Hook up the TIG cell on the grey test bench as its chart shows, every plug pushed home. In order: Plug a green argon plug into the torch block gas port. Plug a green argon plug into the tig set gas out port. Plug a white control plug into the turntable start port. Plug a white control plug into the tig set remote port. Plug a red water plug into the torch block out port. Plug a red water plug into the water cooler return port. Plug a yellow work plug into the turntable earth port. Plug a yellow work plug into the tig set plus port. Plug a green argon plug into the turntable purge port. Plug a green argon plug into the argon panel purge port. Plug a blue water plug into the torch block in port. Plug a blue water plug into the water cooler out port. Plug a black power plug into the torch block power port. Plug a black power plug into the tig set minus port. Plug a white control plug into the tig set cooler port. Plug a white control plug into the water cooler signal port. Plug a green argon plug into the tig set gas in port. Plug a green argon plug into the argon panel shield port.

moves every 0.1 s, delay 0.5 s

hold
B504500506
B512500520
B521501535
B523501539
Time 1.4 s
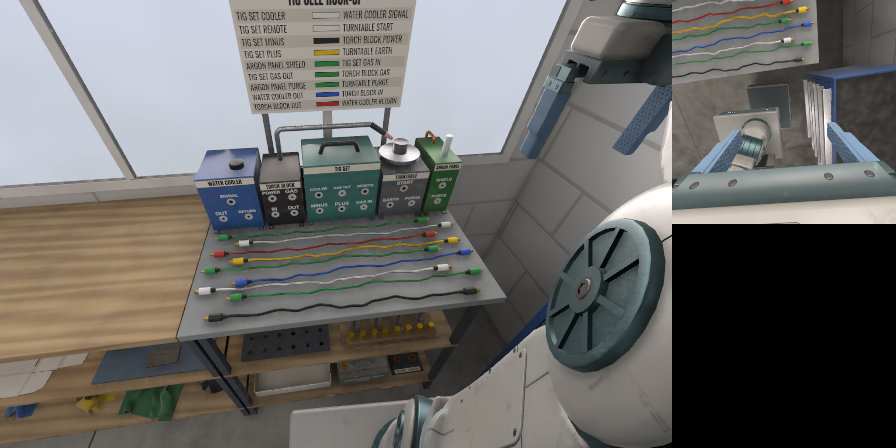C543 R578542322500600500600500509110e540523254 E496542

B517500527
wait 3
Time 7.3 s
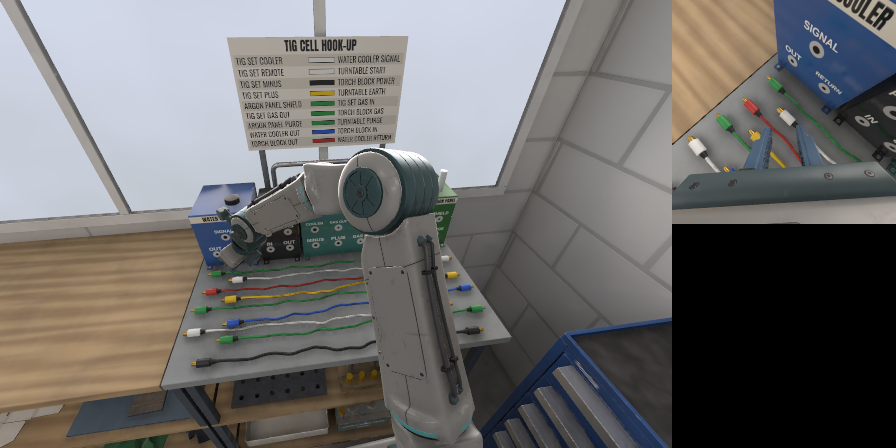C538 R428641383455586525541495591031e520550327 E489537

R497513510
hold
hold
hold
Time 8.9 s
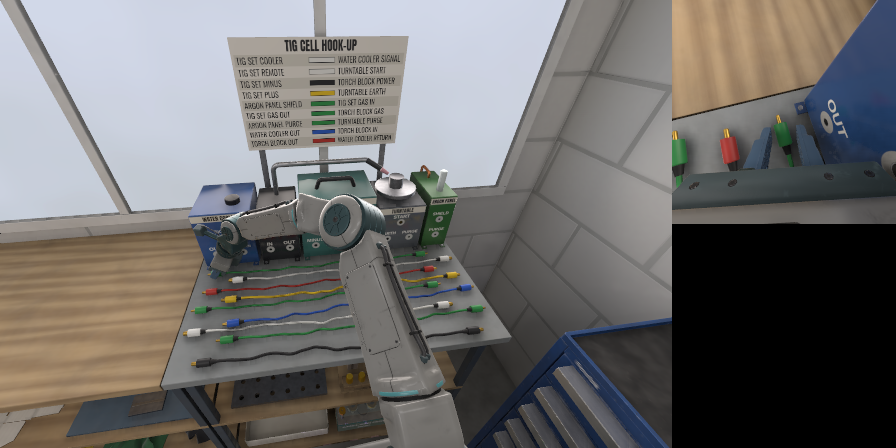C538 R412659396448584515506486599031e513577346 E489537

R500504500
R500505500
R500505499
R501505500
R500500500
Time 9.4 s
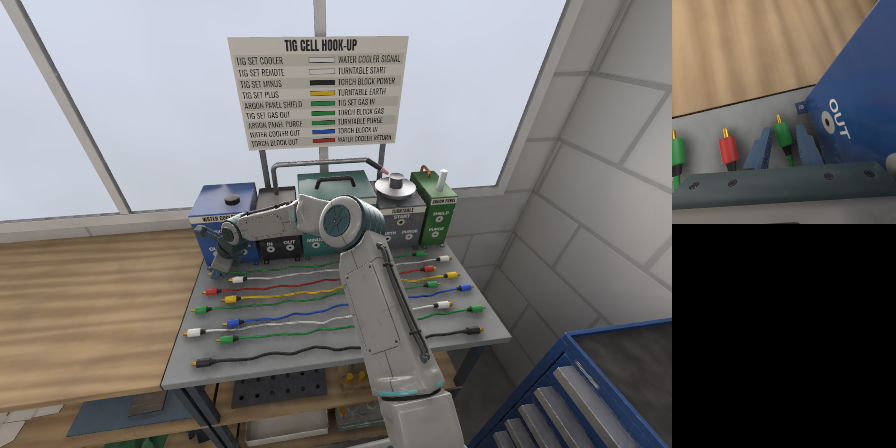C538 R412661396448584514505486599031e513578346 E489537

hold
hold
hold
hold
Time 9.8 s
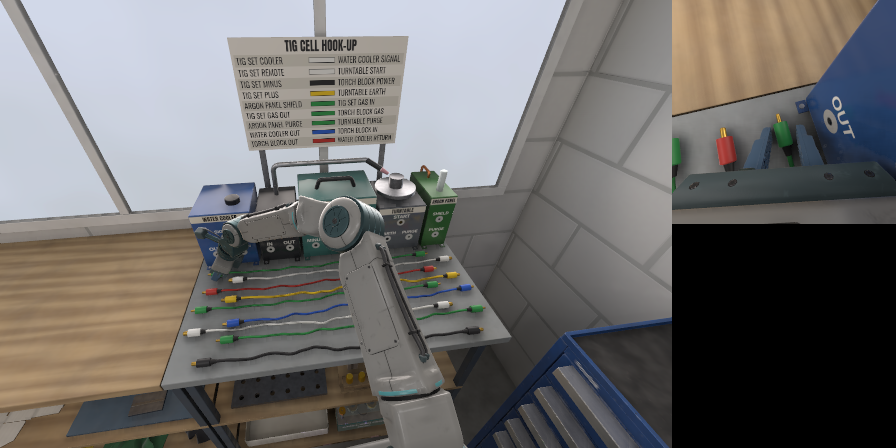C538 R412662396447584515505486599031e512579347 E489537

hold
R500500500500500500469
hold
hold
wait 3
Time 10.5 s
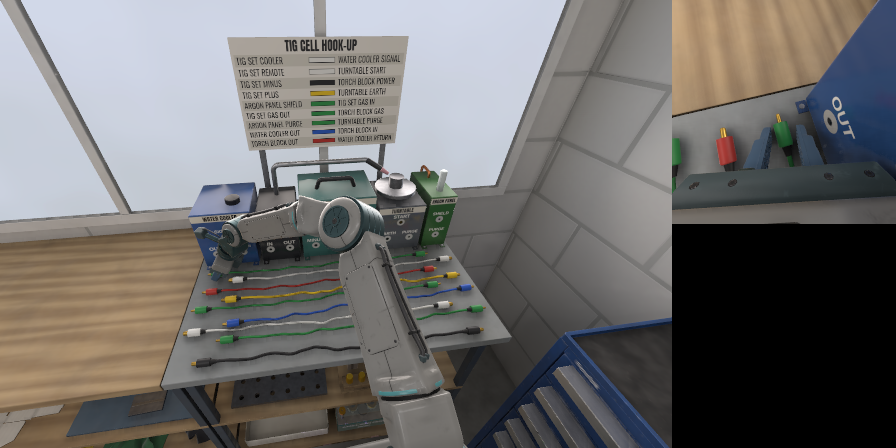C538 R412662396448584514505486599031e512579347 E489537

R506488494
R512475488500501499500
R518466484499506500500
R522468482498512500500
R527473484498519501500
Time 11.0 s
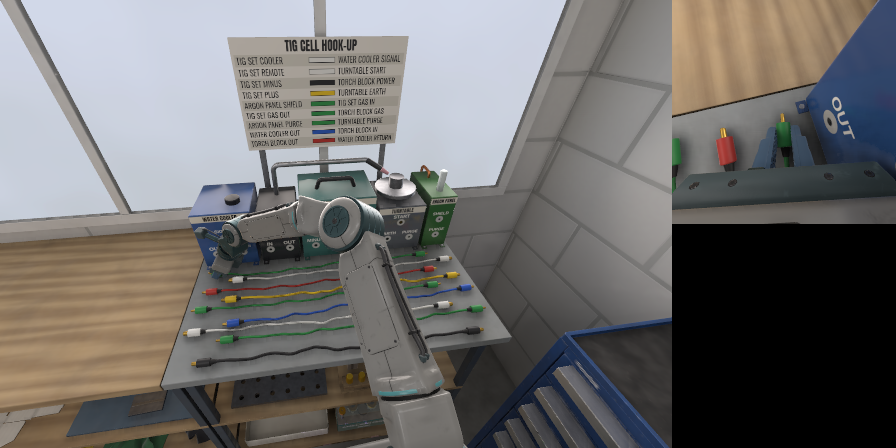C538 R412662396448584514505486599017e513579347 E489537

R529478485498523501500
R530484486497525501500
R533488488497526500500
R535489490497526500500
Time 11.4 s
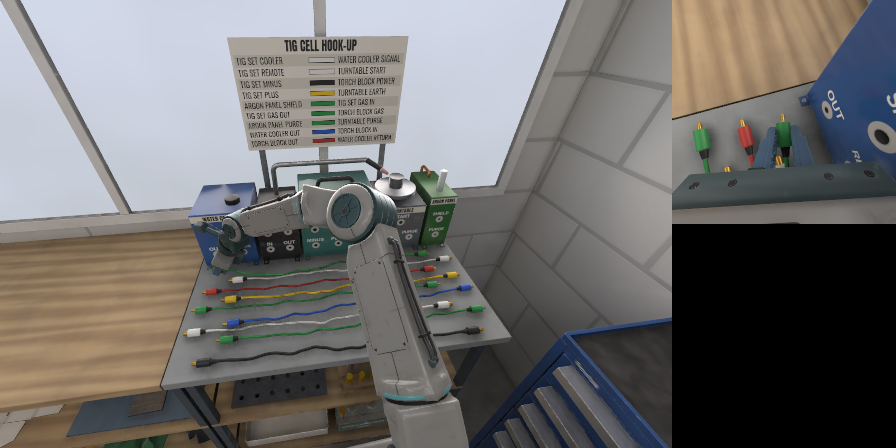C538 R419650390449584518514487598017e518565339 E489537

R536489492498526501500
R537489496498526501500
R538488500497526501500
R538488505497526501500
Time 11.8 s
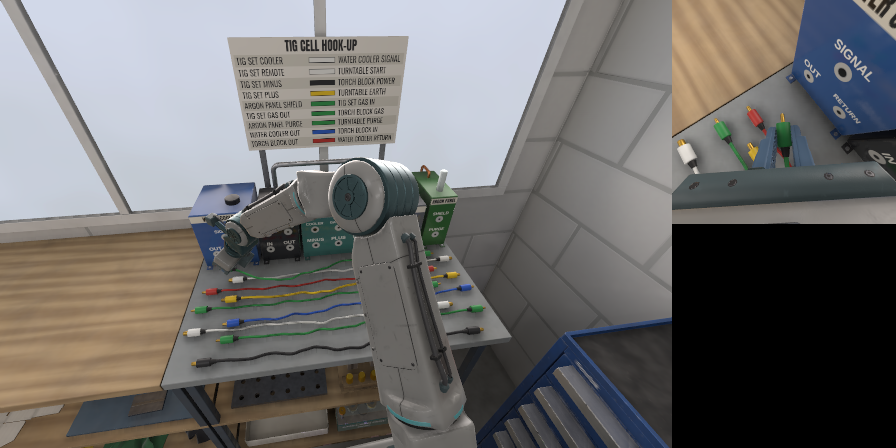C538 R432643384457584532548491587017e517547321 E489537

R537489509497526500500
R536489513497525500500
R534489518498525500500
R532493525498522501500
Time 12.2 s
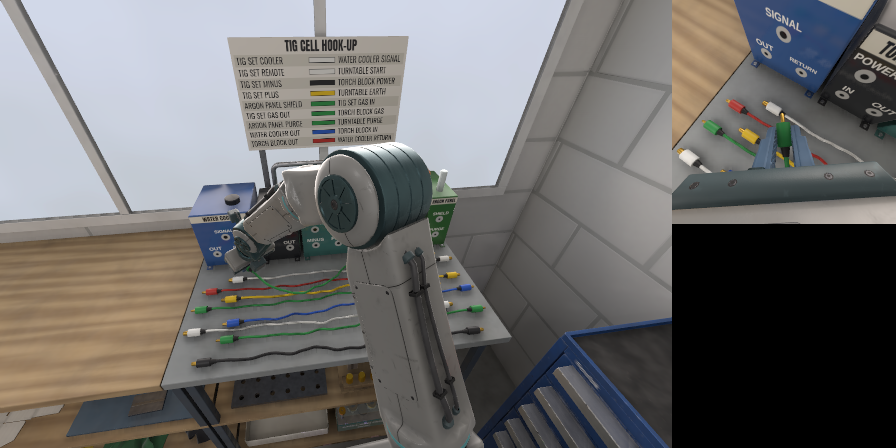C538 R448638382469585544577495563017e515537306 E489537

R526497532499516500500
R517503534499509500500
R507505529
R501504517e501507515
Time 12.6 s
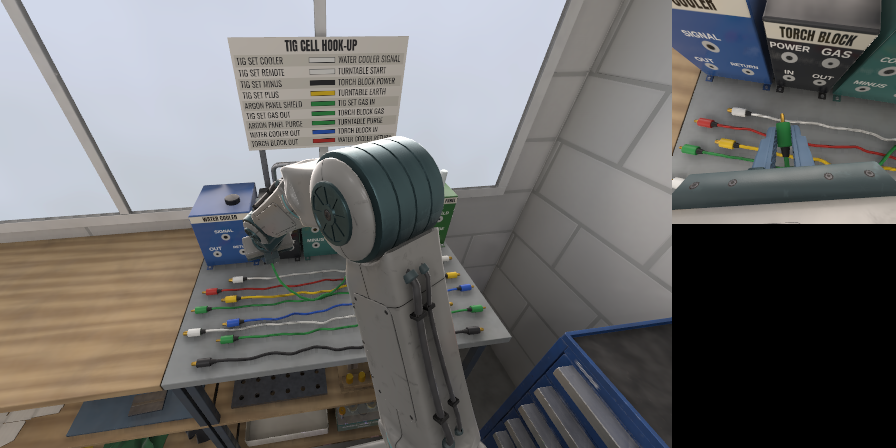C538 R463633388486586549595499530017e514535300 E489537

hold
R500500500
hold
hold
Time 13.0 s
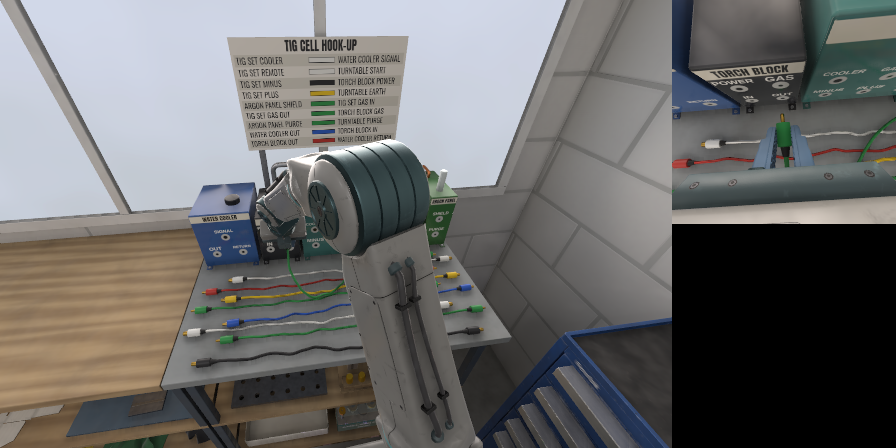C538 R471633401493587549599500515017e513539307 E489537

hold
R500500501
R498501503501500500500
R497501505502500500500
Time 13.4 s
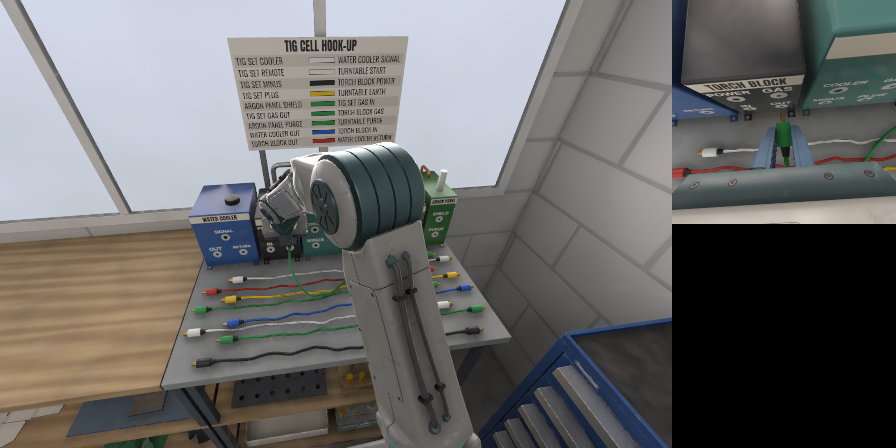C538 R471634402493587549599499515017e514539308 E489537

R497501505503500500500
R497501505
R498501505
R499500506
R500500506
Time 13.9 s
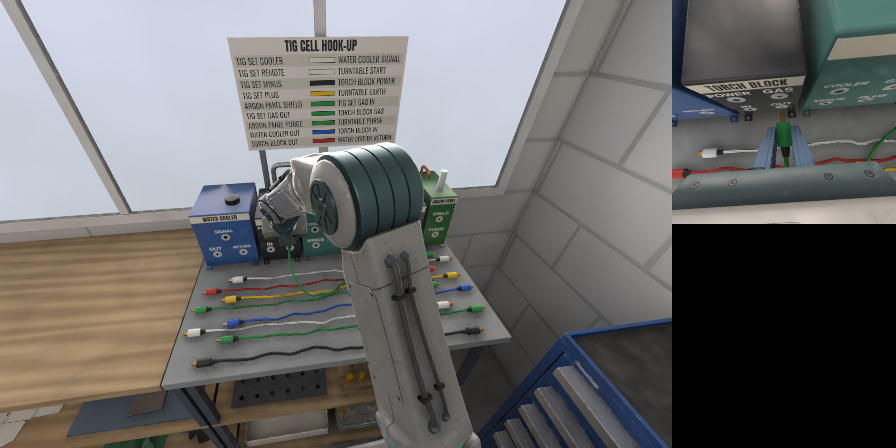C538 R470634403493586550599499515017e513540309 E489537

R500501506
R499502506
R499502505
R500502505501500501500
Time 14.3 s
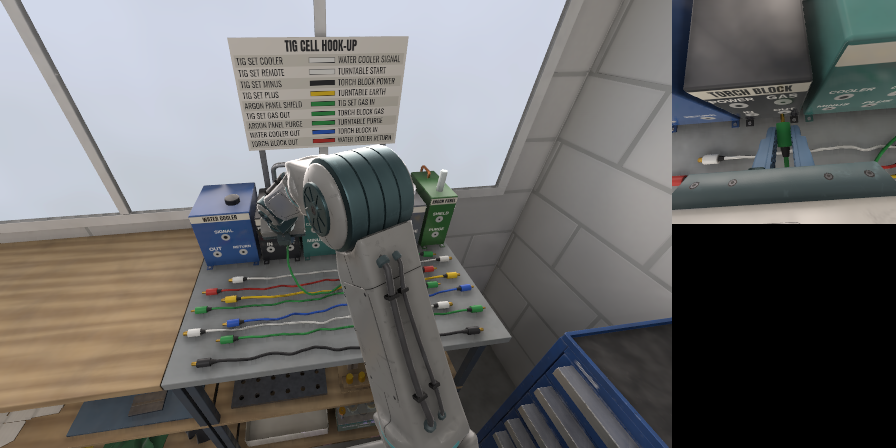C538 R469635406493585552599499515017e511541310 E489537

R500501505
R500501505500500500500
R499500507
R499500509
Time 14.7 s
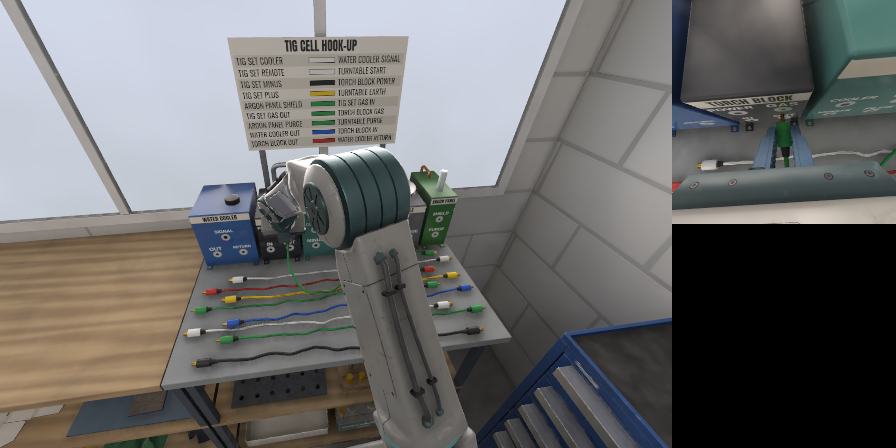C538 R469635408493585552599499515017e511542312 E489537

R499500511
R498500513
R498500515
R500501502502500501500
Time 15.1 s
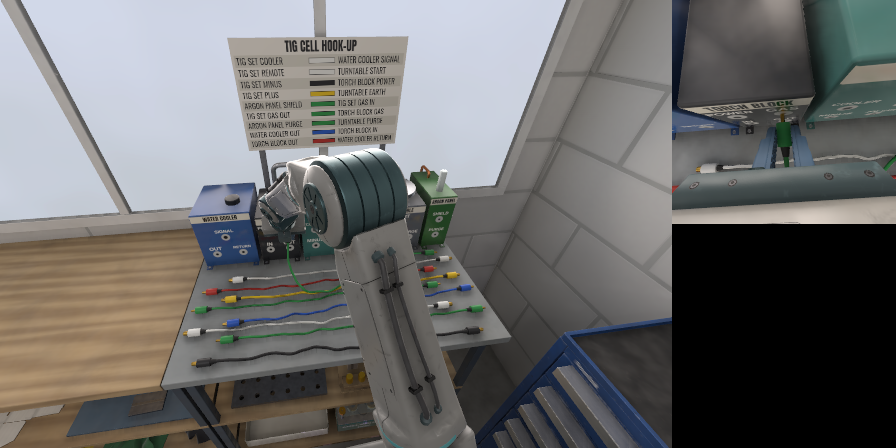C538 R468636409493586551599499515017e511543314 E489537

hold
hold
hold
hold
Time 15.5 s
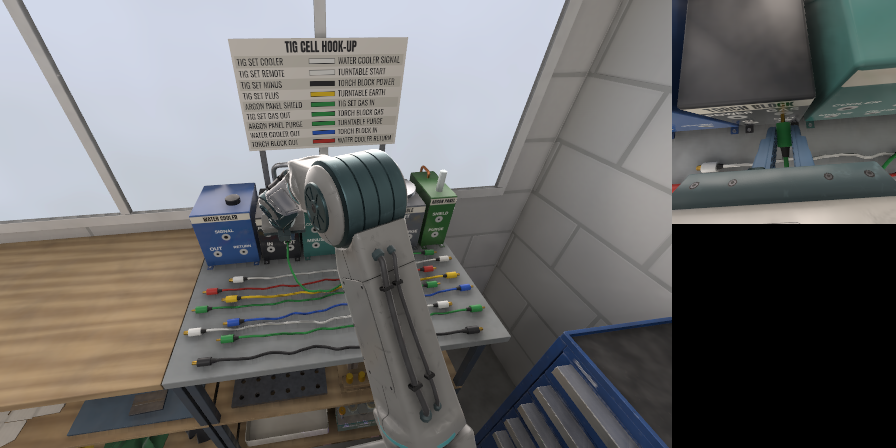C537 R468636410493587550599499515017e511544316 E489537

R500500503
R500499502501500500500
R501499500
R501499499500500500500
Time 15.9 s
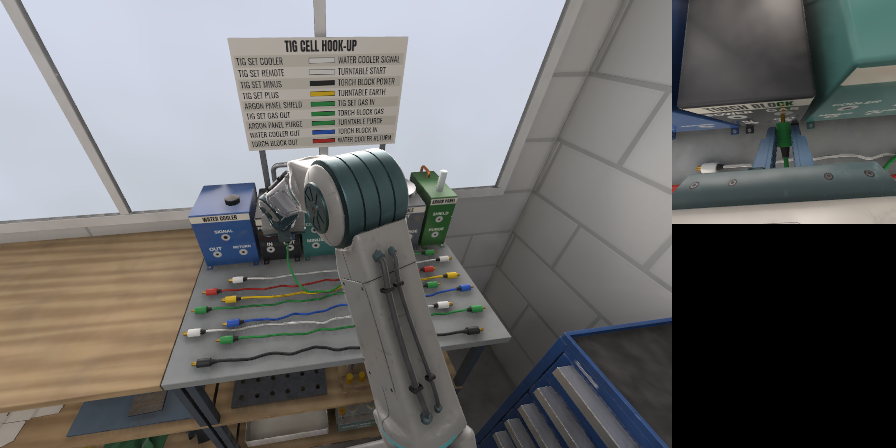C538 R468636409492586551599500515017e511543313 E489537

hold
hold
hold
R500500500
hold
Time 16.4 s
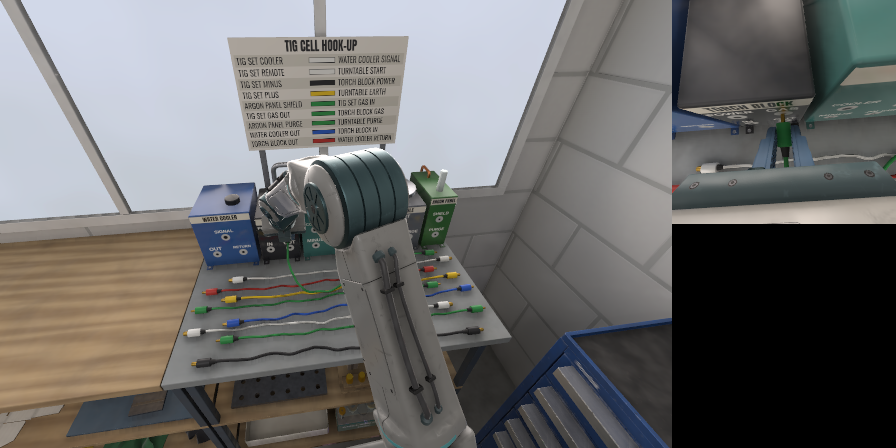C538 R469635409492586551599500515017e511542313 E489537

hold
R500500499
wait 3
R500499500501500500500
R501499499502500500500
R501499499502500500500
